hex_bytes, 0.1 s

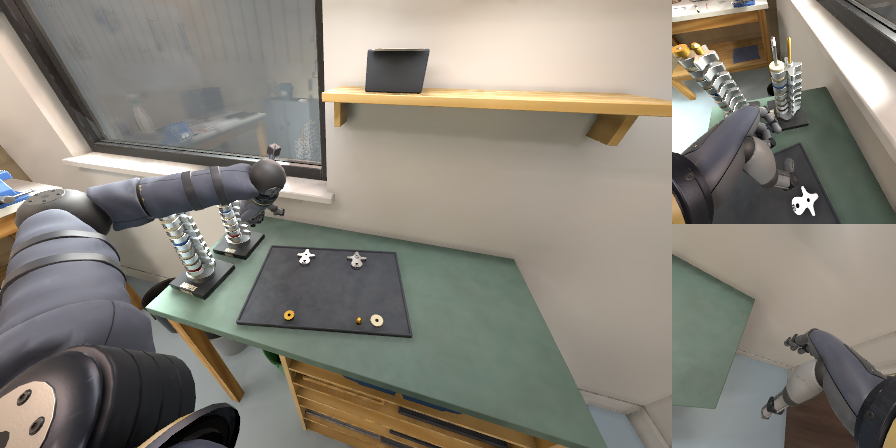R 545 280 132, 0 100 0, 51 0 86, 96, tips 15 -12 123, 21 106 124, 4 106 125, -13 107 122, -28 104 102. L -201 375 552, 21 86 46, 98 -16 -15, 28, tips 16 -17 107, 16 -76 108, 6 -43 74, -10 -40 66, -21 -39 59. Base. Head 30 36. Camera 559, 0 59 81, 100 0 0

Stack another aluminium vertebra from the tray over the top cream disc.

80080080080080080000080080080080080080080080080080080080080080080079A9328BC84F7DF80EB59800800800800800800800800800800800800800800800800800800800800
